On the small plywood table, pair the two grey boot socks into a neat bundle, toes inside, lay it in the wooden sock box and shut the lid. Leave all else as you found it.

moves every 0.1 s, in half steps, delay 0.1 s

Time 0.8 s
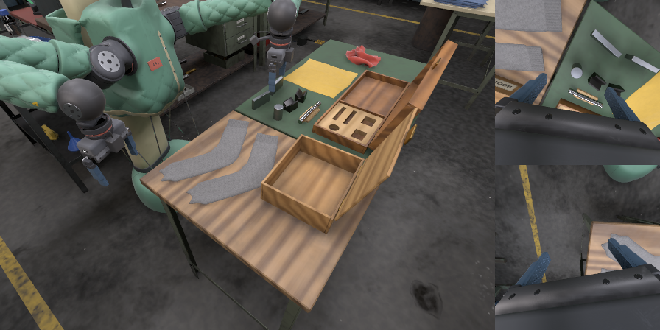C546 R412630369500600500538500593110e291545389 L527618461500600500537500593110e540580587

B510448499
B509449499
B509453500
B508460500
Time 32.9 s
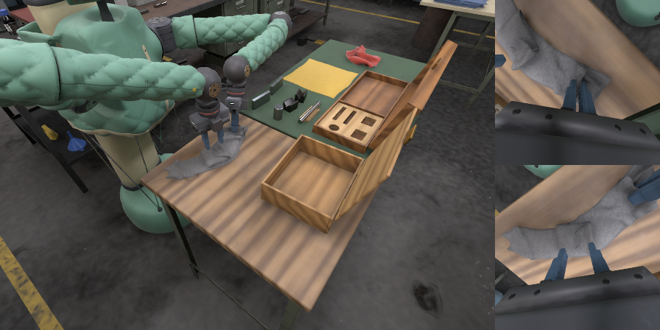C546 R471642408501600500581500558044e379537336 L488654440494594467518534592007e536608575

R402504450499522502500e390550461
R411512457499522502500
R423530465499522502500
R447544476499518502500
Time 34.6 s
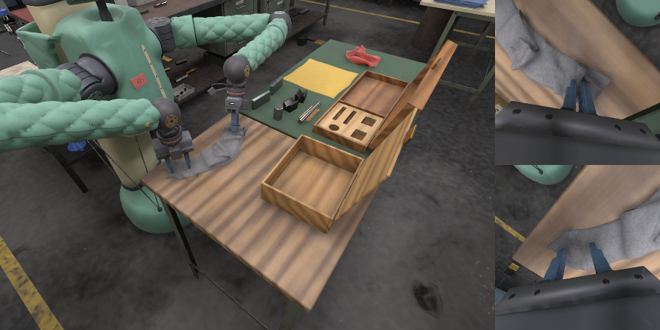C546 R445656394500600500593500536039e351556323 L488654440494594467518534592007e536608576

R521504512500500500490
R523504511500500500490
R514504508500500500490
R506504506500500500490
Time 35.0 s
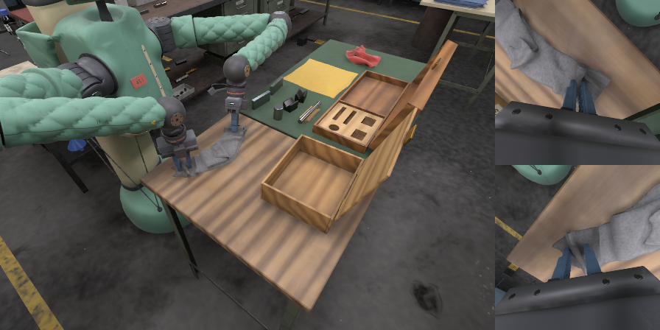C546 R449656396500600500593500536024e357552325 L488654440494594467518534592007e536608576

R498504503500500500493
R498504503500500500493
hold
hold
hold
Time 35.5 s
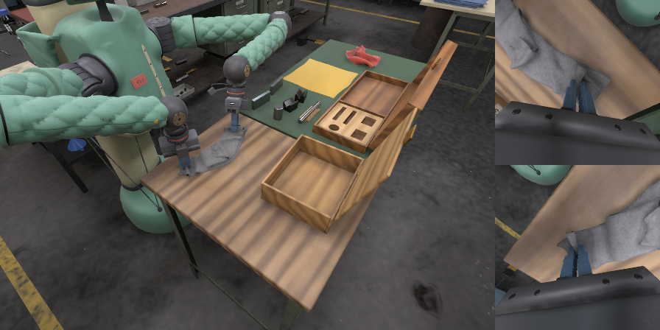C546 R450656396500600500593500536005e358551325 L488654440494594467518534592007e536608576

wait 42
R501500503500498500500
R506486506500492500500
R515468511500488500495
R527450521500486500500
R539446528500484500500
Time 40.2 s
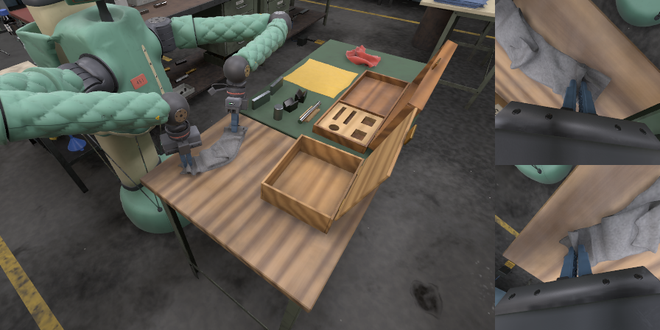C546 R452652397500600500591500541004e359550326 L488654440494594467518534592007e536608576

R553452533500484500500e563466523
R558464536500484500500
R564482537500484500500
R566498538500484500500
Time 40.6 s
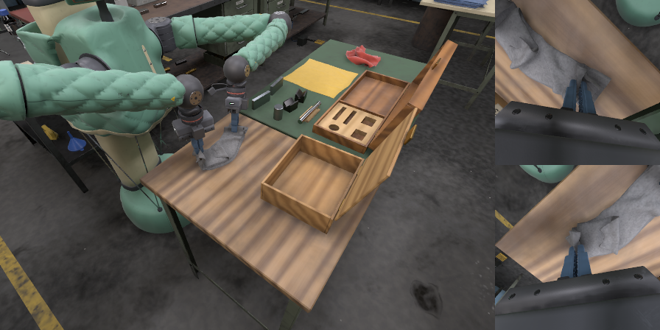C546 R463644404500600500586500551004e369542331 L488654440494594467518534592007e536608576

R559518537500484500500
R553530533501484498500
R537536524501484498500
R521532515501486498500e553522501
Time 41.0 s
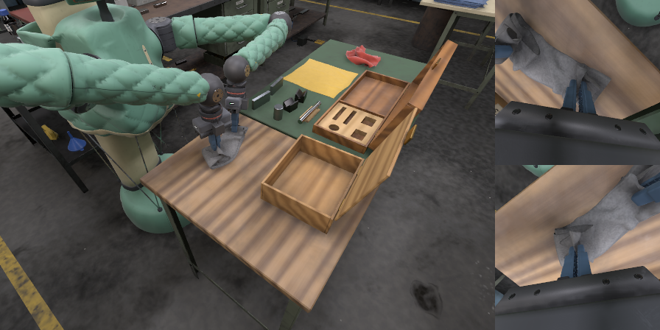C546 R475649410500600500580500560004e386538337 L488654440494594467518534592007e536608575

R509520508501490498500
hold
hold
hold
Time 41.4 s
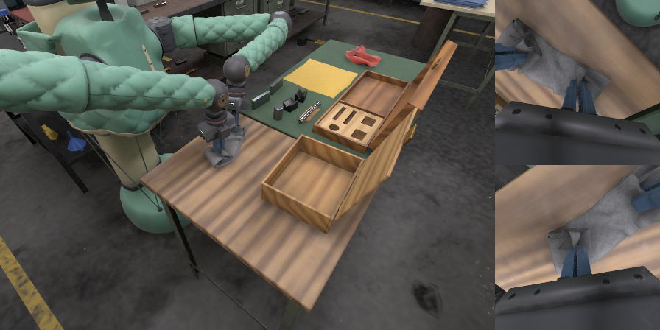C546 R477652411500600501576499565004e392540337 L488654440494594467518534592007e536607575

hold
R501498503498500499526
hold
R498498503
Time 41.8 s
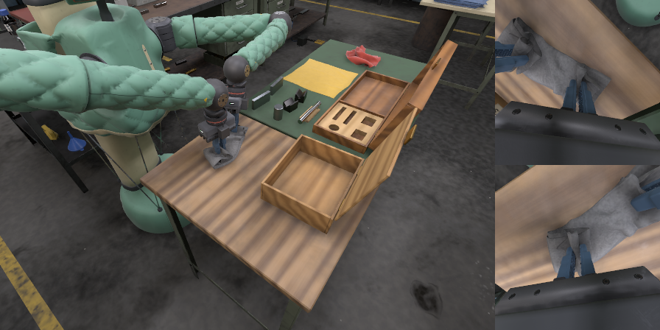C546 R477652411501600500576499565022e392540337 L488654440494594467518534592007e536608576

hold
R499494502
R499472502
R497446501
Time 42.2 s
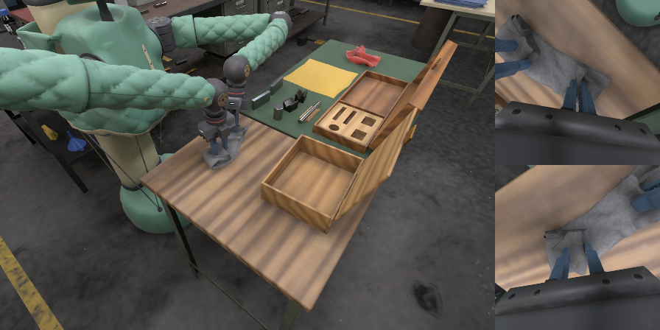C546 R477652411501600500576499565030e392540337 L488654440494594467518534592007e536608575

R492422498
R483414493e456490495
R461422475e432506481
R436440455499500502540e408522467 L498496499500502500500
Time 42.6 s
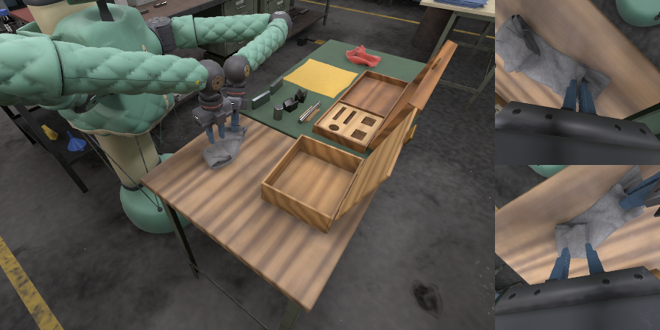C546 R475637410501600500576499565030e383536337 L488654440494594467518534592007e536608575

R415464443 L496480495509510496500
R408480439 L493464489517520491500
R406488436 L488448477521526487500
R406490436e380592455 L484440468521526487500e498434413
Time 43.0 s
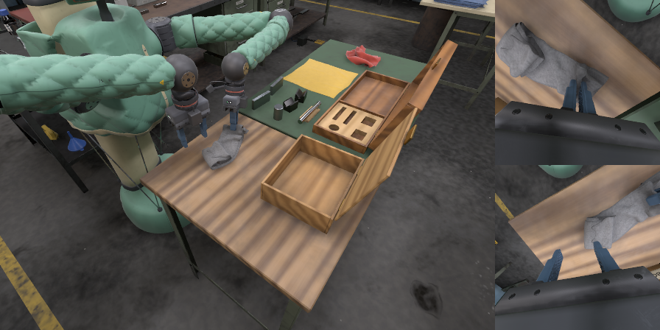C546 R458630398501600500576500565069e360543330 L487650438495597474528526592007e536604570

R403492436 L478440455521526487500
R407492437 L474448445521526487500
R413490442 L472464442520524489500
R417492444 L473476440519524488500
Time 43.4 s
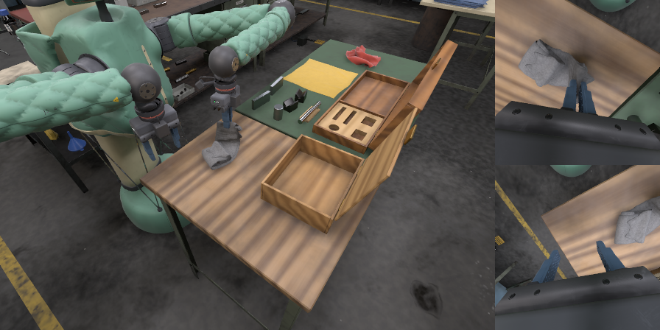C546 R439629385501600500576499565070e333565322 L483639428500600490546509588007e535590551

R420492446 L469494438519524488500
R424492448 L467510437519524488500e473482384
R430492454 L472528442520524489500e471492391
R437494461 L477540452520526489500e469498398
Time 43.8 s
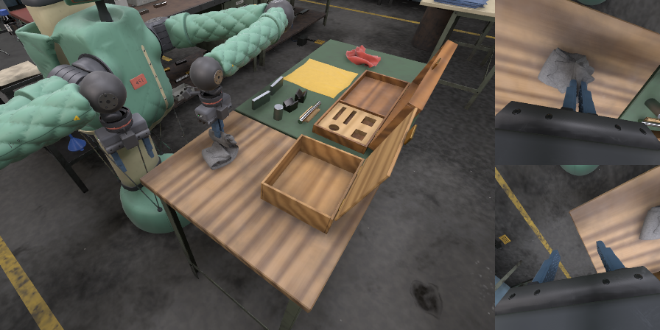C546 R423627373501600500576499565070e315598318 L477639414508600503561492579006e530583528

R457496475499500502500 L484544468520526486500
L491540481520526486500
R496494500 L494526490515520490500
L497510498
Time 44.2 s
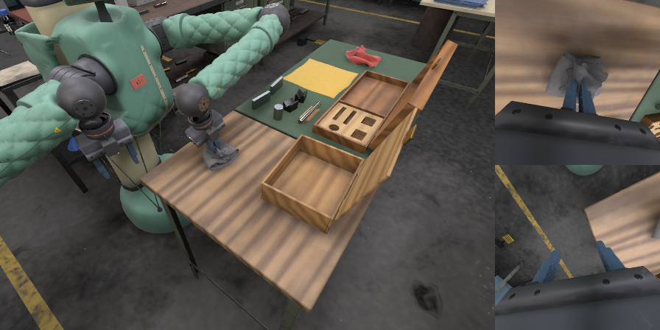C546 R416627369500600500576499565070e312620319 L474648407518597516572476565006e524582511

hold
hold
hold
hold
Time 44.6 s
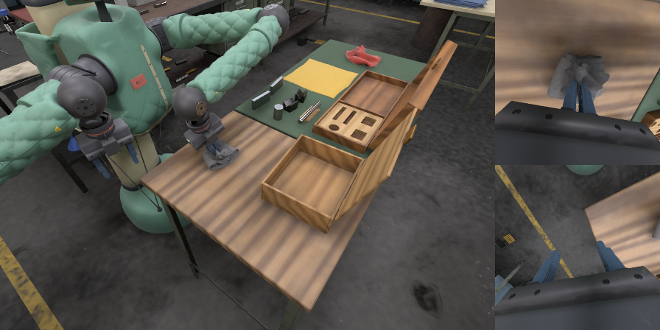C546 R416627368500600500576500565070e312620319 L474649407519597517573474563006e523582508

hold
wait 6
L491488495
L484480491
L481492489
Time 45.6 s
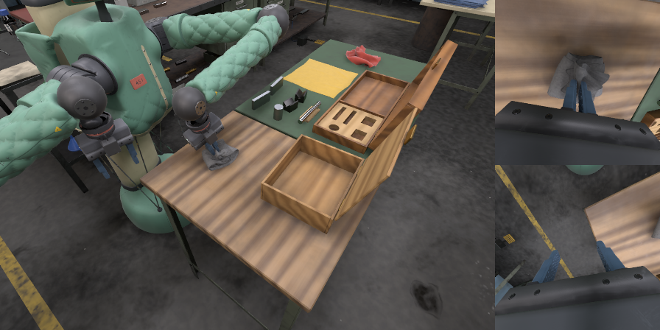C546 R416627368500600500576500565070e312620319 L473648406519597517573474563006e523582508

R498498503 L483512490500500500540
L484516488500500500540
L480506486500500500540
L477500484500500500540
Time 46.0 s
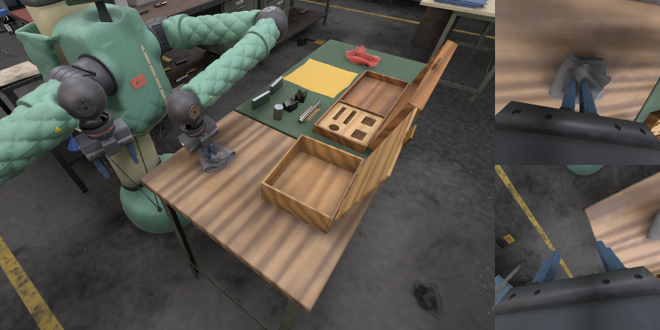C546 R416627368500600500576500565070e312620319 L470650403519597517573474563019e521582504

L477500484500500500530
L486498492
L496498500
L501508503
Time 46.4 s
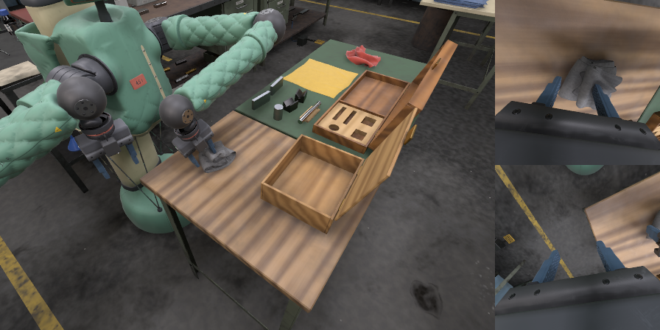C546 R416627368500600500576500565070e312620319 L466650400519597517573474563060e519583499

L499518502
L499522502
L499516502
L498510503
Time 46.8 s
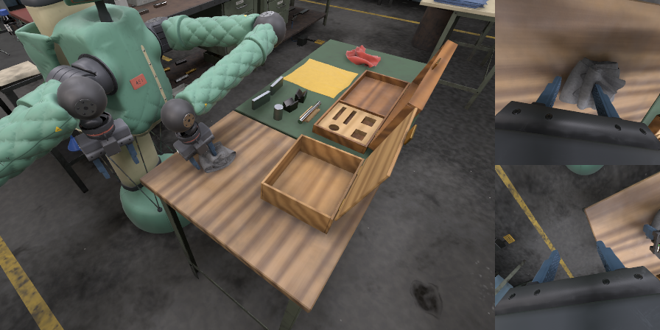C546 R416627368500600500576500565070e312620319 L466654401519597517573474563060e520585499

hold
hold
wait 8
L501502503500502500460
L507502508500502500460
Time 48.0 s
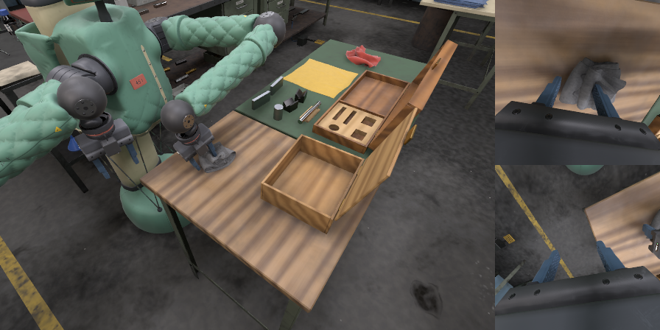C546 R416627368500600500576500565070e312620319 L466654401520596517573474563060e520585499

L514504515499500502460e506502510
L518504520499498502460e510506518
L517504519499500502466e510510515
L509510512
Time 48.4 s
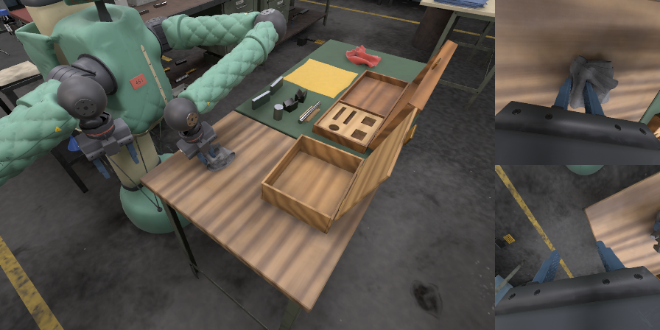C546 R416627369500600500576500565070e312619319 L469653403520596517573473563020e521584501

hold
L501510505
hold
hold
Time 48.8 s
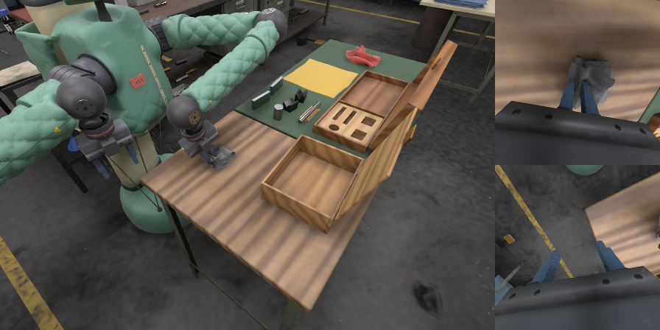C546 R416627368500600500576500565070e312620319 L470653403520596517573473562013e521584503

hold
hold
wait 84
L504490509
L510466515
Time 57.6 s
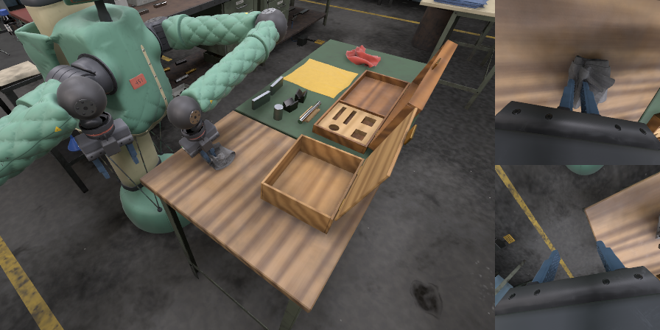C546 R416627368500600500576500565070e312619319 L470653404520596517574474562013e521584503

L517440519
L520422521
L530406520e497446529
L543402514e487414534
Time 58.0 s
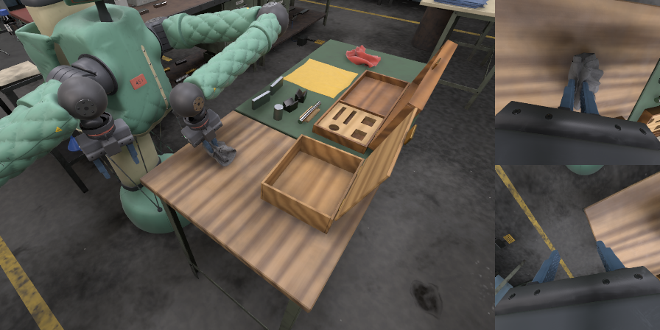C546 R416627368500600500576500565070e312620319 L473643406519597517574474563012e522579508

L558404497497496501500e486422529
L567414477494494503500e490458513
L575424463493492505500e496488500
L576432457492492507500e494496490
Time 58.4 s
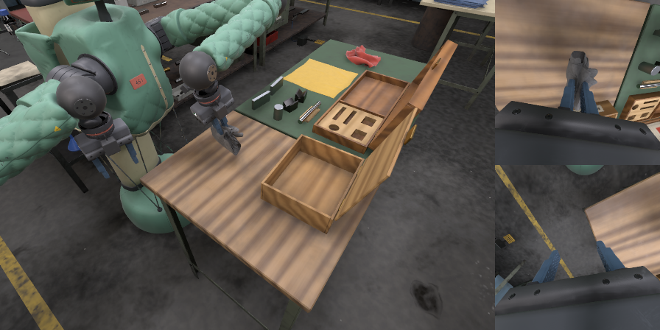C546 R416627369500600500576500565070e312620319 L484624405518597515573477565012e520565515

L578436450492492507500e492500482
L581440448492490507500e492504474
L584456447492490507500e492514465
L591470444489490507500e493522461
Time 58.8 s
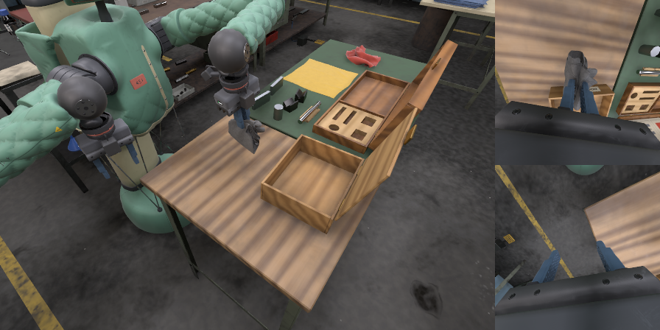C546 R416627368500600500576500565070e312620319 L501611395511599511570484570012e519563513

L593488441489490507500e491530453
L594496442490490506500e487532444
L594500442490490506500e483532437
L589502443490490506500e479534432
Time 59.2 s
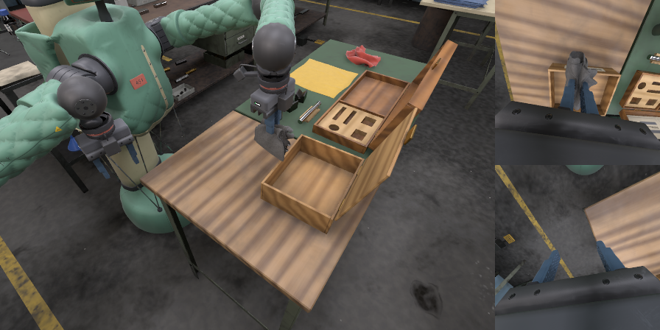C546 R416627368500600500576500565070e312620319 L520607383505600505565493576012e518567506

L582502446490490506500e477536433
L571504454490490506500e476534435
L556502463489490507500e478530443
L541500473490490506500
